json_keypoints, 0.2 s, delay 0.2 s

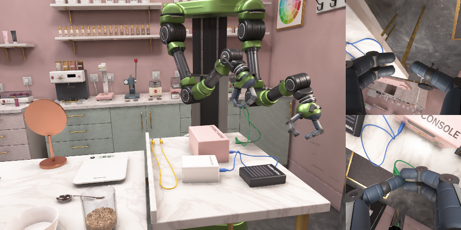R 546 95 180, 23 -6 -97, -70 -71 -12, 0, tips 0 -8 130, 12 4 131, -12 4 131. L 600 314 71, 43 -36 -83, 25 93 -28, 24, tips 0 21 130, 12 -20 131, -12 -20 131. Base. Camera 1537 -113 401, -97 -8 -24, -8 100 -3
{"right": {"points": [518.5, 102.6, 297.0, 553.1, 102.4, 181.6, 539.2, 88.3, 179.2], "thumb": [0.0, -8.0, 129.5], "index": [11.5, 4.1, 131.3], "middle": [-11.5, 4.3, 131.4]}, "left": {"points": [548.3, 357.7, 170.2, 605.6, 334.7, 65.0, 594.8, 294.1, 77.1], "thumb": [0.0, 20.9, 129.5], "index": [11.5, -20.1, 130.6], "middle": [-11.5, -19.7, 130.9]}, "base": [0.0, 0.0, 0.000]}

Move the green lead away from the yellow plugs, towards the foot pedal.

{"right": {"points": [588.5, 115.5, 234.1, 617.8, 114.0, 117.3, 603.4, 100.3, 115.6], "thumb": [0.0, -2.1, 126.3], "index": [11.5, -1.1, 128.4], "middle": [-11.5, -1.0, 128.4]}, "left": {"points": [548.2, 357.5, 170.4, 605.4, 334.4, 65.2, 594.7, 294.2, 77.1], "thumb": [0.0, 20.8, 129.6], "index": [11.5, -19.6, 130.4], "middle": [-11.5, -19.8, 130.8]}}
